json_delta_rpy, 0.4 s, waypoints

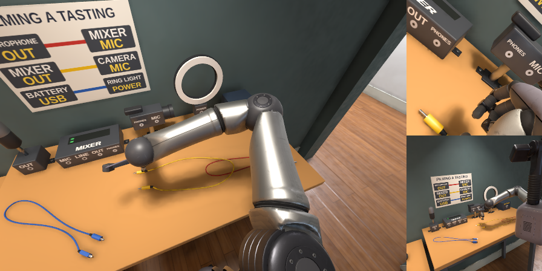R 505 -102 62, 6 13 -99, 90 -44 0, 12, tips 14 22 91, 14 57 92, 6 36 62, -9 34 56. Base. Head -38 46. Camera 114 -52 550, 55 -43 -72, -62 -78 0

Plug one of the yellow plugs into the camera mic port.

{"arm": {"position": {"x": 18.1, "y": 15.1, "z": -70.6}, "rotation": {"roll": 0.1, "pitch": 0.1, "yaw": -0.7}, "grip": 0.15, "thumb": {"thumb_x": 0.0, "thumb_y": 0.2, "thumb_z": -0.5}, "index": {"index_x": -0.3, "index_y": 0.3, "index_z": 0.0}, "middle": {"middle_x": 0.0, "middle_y": 0.1, "middle_z": -0.1}, "ring": {"ring_x": 0.0, "ring_y": 0.0, "ring_z": -0.6}}, "base": {"forward": 0.1, "left": 0.1, "turn_left": 0.0}, "head": {"pan": 0.1, "tilt": 0.0}}
